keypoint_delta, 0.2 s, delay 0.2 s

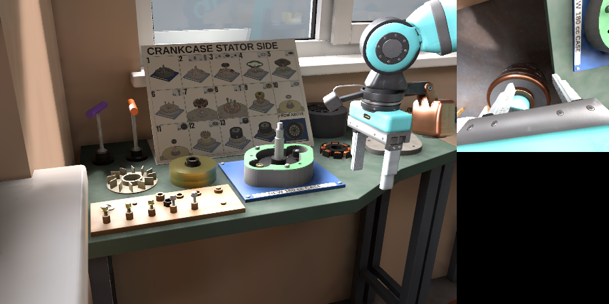R 255 309 688, -1 100 -1, -31 0 95, 76. Base. Camera 396, 0 36 93, 100 1 0

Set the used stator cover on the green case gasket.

R557502610501501501501501501 B500500500
